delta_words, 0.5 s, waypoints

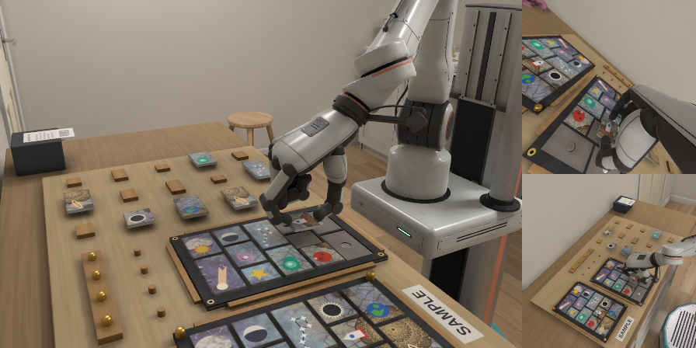R 65 392 713, -9 100 2, -91 -7 -42, 25, tips 24 33 155, 24 97 157, 9 63 93, -14 59 83, -31 58 75. Base. Camera 442, 0 39 92, 100 0 0

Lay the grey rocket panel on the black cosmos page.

R right 5 down 16 near 6 tipaway 0 close 16t500505498i501495498m500500500r500501500l501500500 B499499500
